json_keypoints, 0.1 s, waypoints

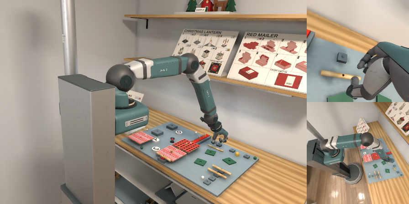R 700 -136 937, 6 13 -99, 91 -42 0, 13, tips 17 25 106, 18 64 107, 6 43 73. Base. Camera -484 -718 1582, 68 66 -30, 71 -70 5
{"arm": {"points": [692.8, -152.1, 1055.5, 685.3, -129.3, 936.8, 715.3, -143.2, 936.8], "thumb": [16.6, 25.4, 106.2], "index": [17.7, 63.8, 107.3], "middle": [6.4, 43.1, 73.3]}, "base": [0.0, 0.0, 0.000]}

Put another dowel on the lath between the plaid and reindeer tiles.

{"arm": {"points": [693.3, -150.0, 1052.4, 686.8, -127.8, 933.6, 715.2, -140.9, 933.8], "thumb": [17.7, 28.1, 105.2], "index": [18.2, 62.3, 106.2], "middle": [6.3, 43.3, 74.4]}}
